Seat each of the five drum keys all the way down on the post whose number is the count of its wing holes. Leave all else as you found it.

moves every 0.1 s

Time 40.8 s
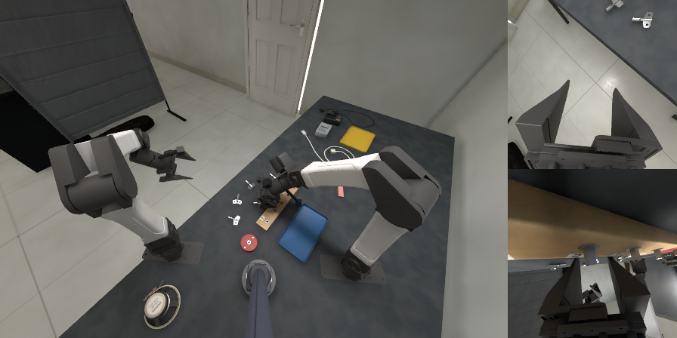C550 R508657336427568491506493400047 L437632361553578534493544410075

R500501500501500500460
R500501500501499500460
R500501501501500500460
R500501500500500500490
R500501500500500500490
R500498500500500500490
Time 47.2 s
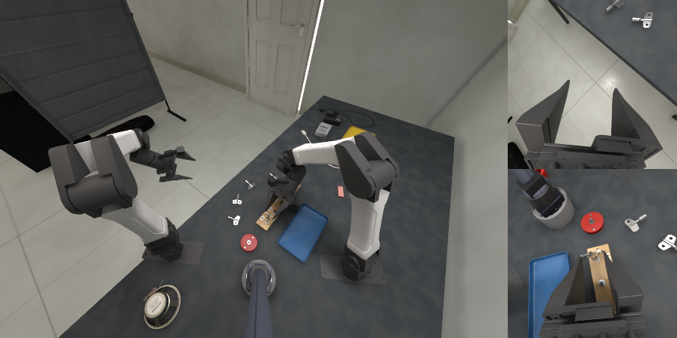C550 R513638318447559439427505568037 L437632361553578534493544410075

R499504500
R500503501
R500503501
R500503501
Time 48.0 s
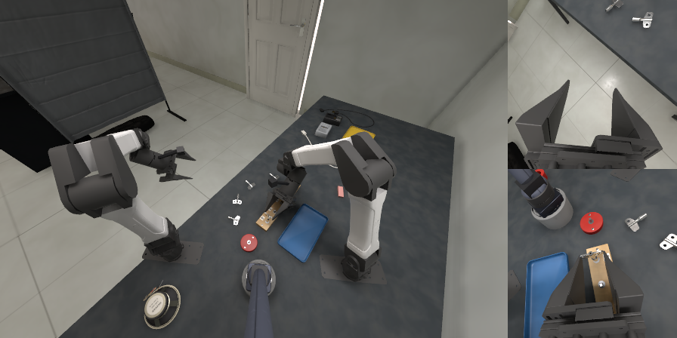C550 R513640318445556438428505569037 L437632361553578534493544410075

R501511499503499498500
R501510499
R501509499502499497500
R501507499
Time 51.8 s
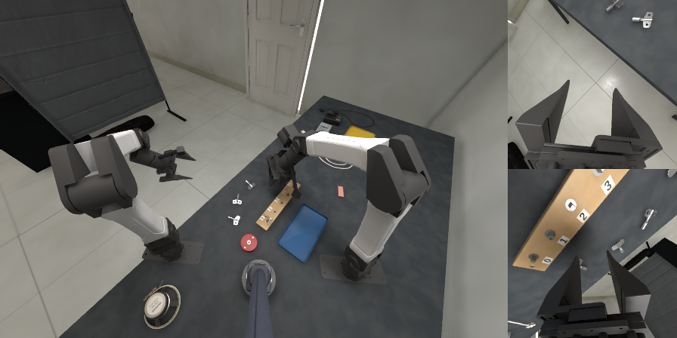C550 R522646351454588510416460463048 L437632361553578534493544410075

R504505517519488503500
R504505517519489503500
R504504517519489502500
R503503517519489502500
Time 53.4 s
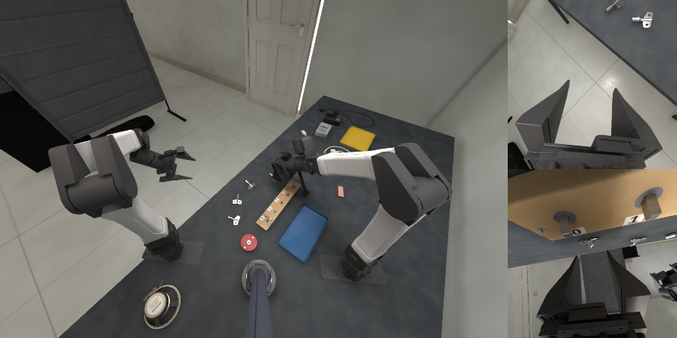C550 R526652368437566540442494419048 L437632361553578534493544410075

R496512504502498501500
R496515504
R498513503
R499509501
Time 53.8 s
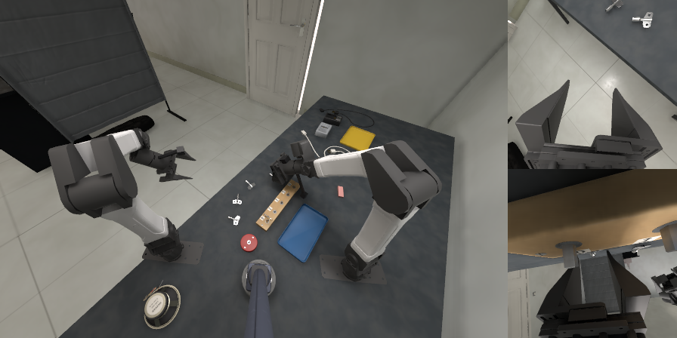C550 R525657369436565540443494418048 L437632361553578534493544410075

R498506500
R499504501
hold
hold
hold
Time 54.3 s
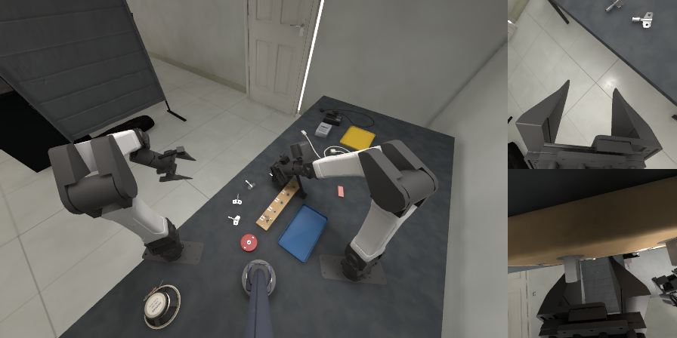C550 R525659369436565540443494418048 L437632361553578534493544410075

R499500500501499500460
R499500500501499500460
R500500500501499500460
R500500500500499500490
R500498500500499500490
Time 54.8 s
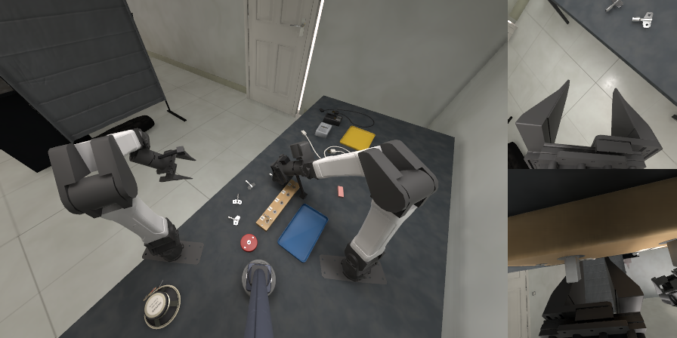C550 R525658369436565540444495418037 L437632361553578534493544410075

R499493500500500500490
R499487500
R500481500
R499482499
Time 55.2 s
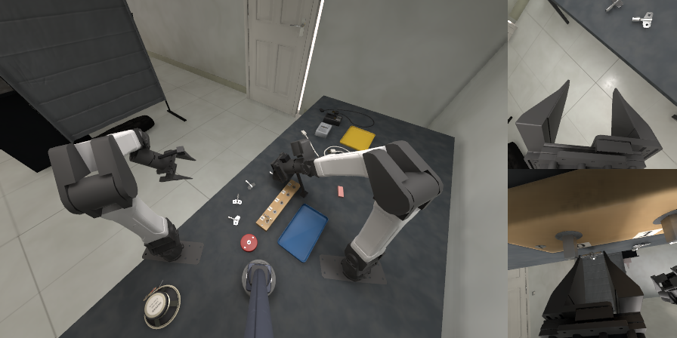C550 R524656369436565540444495418037 L437632361553578534493544410075

hold
R500495500
hold
hold
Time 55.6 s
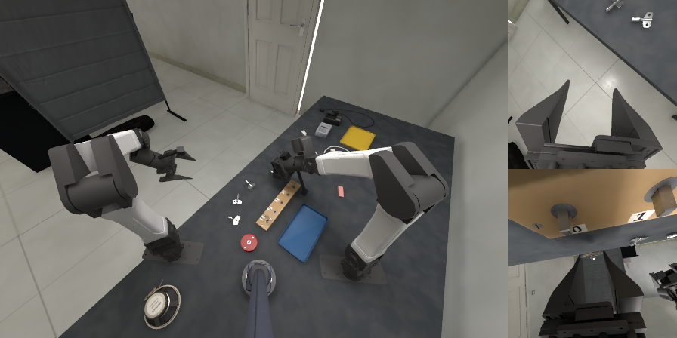C550 R524652369436565540444495417037 L437632361553578534493544410075

R500496497496502500500
R500493493491505499500
R500492489487509499500
R499492487484511498500
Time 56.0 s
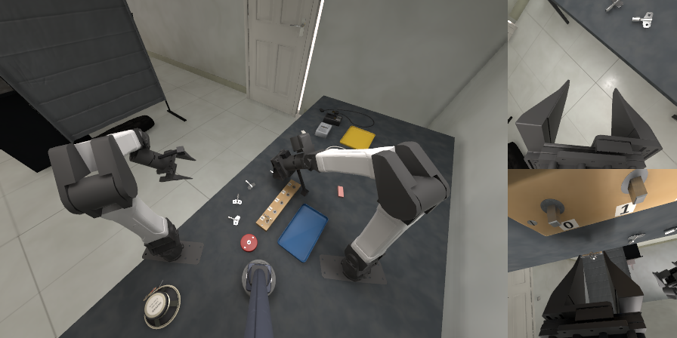C550 R524650367438569537439488421037 L437632361553578534493544410075

R499491486482511498500
R499491486481512498500
R499493485481512498500
R499493485481512498500
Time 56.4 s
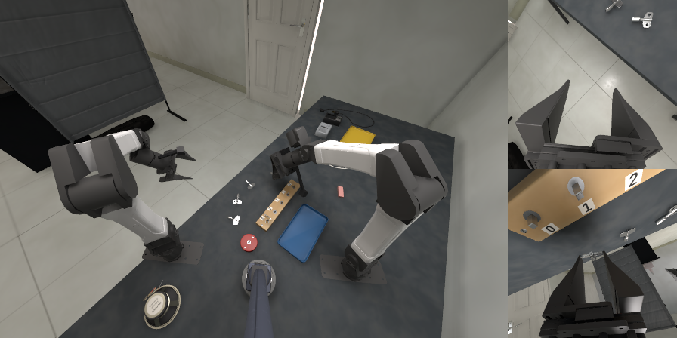C550 R524647362445579528428473436037 L437632361553578534493544410075

R499493485481512498500
R498494485481512497500
R498495485481512497500
R498494485481512498500
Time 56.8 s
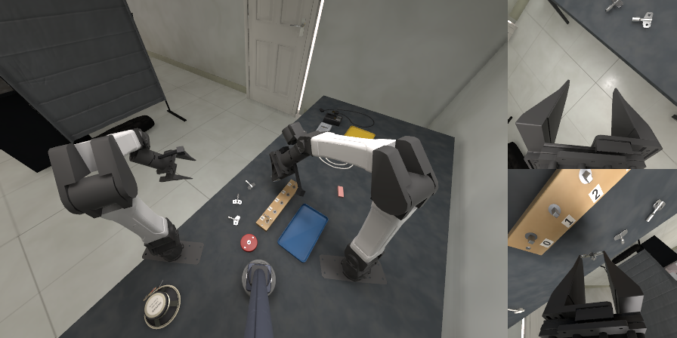C550 R523645356451586516419462455037 L437632361553578534493544410075

R499494485481512498500
R499494484480512498500
R499494484480512498500
R498494484481512498500
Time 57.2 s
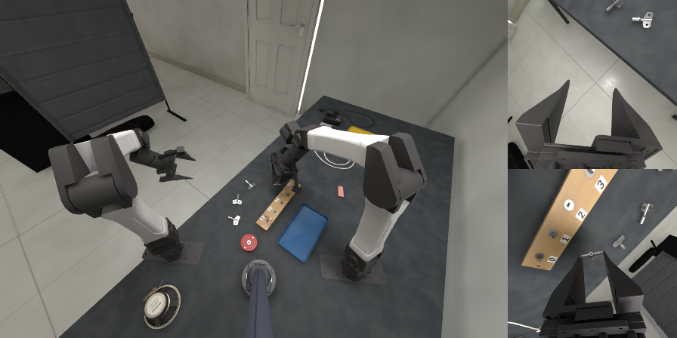C550 R523643350455589501413456479037 L437632361553578534493544410075

R498494485481512499500
R497494485481512499500
R497494484481512498500
R497494484481512498500
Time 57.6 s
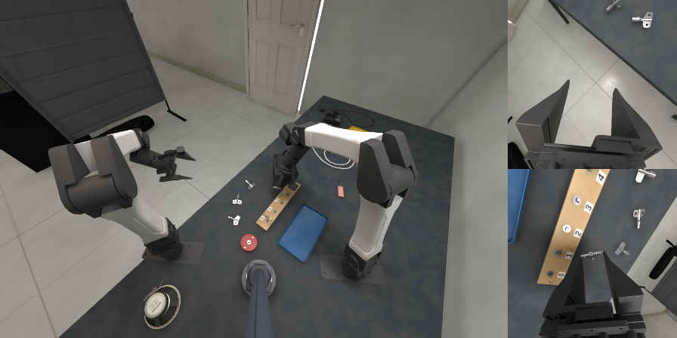C550 R523641346456589488410456500037 L437632361553578534493544410075

R497494485481512498500
R497494485481512499500
R497494485481512499500
R497494484481512499500
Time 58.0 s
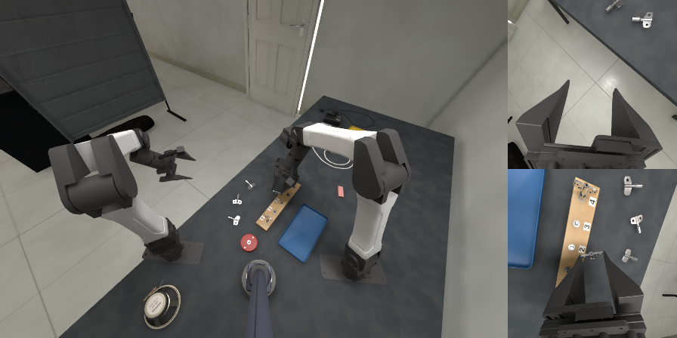C550 R522639339456585472411462526037 L437632361553578534493544410075

R497494485480512498500
R497495485480512498500
R497495486480512498500
R497495486481512498500
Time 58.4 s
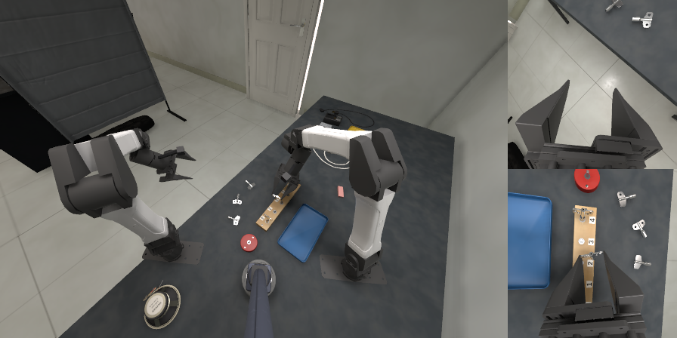C550 R521637334453579460415472545037 L437632361553578534493544410075

R497497485481512498500
R497498485481512498500
R497500488484511499500
R498502491487508499500
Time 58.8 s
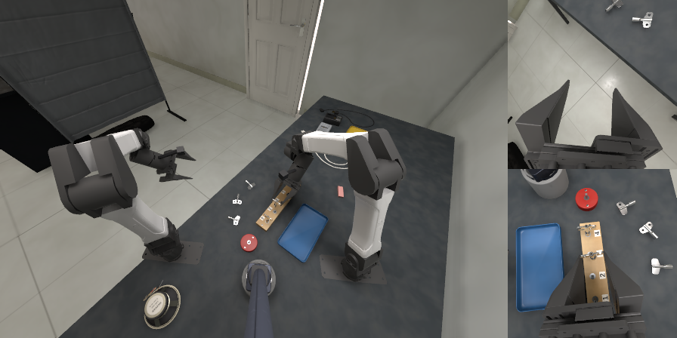C550 R520636328448569449423488563037 L437632361553578534493544410075

R498503495492505500500
R499503498496503500500
R499502500498502500500
R499501500
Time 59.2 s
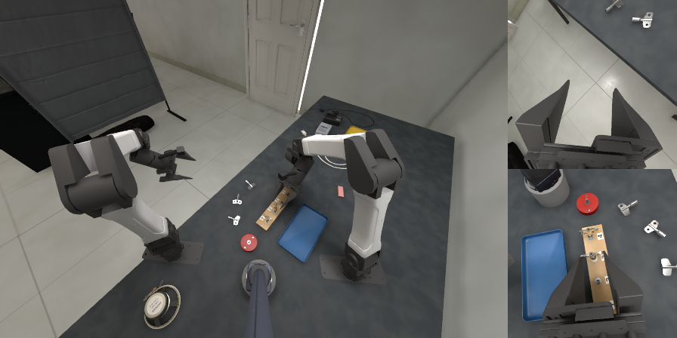C550 R520638327447566447425493566037 L437632361553578534493544410075

hold
hold
R499501502498501501500
R499503503498502500500
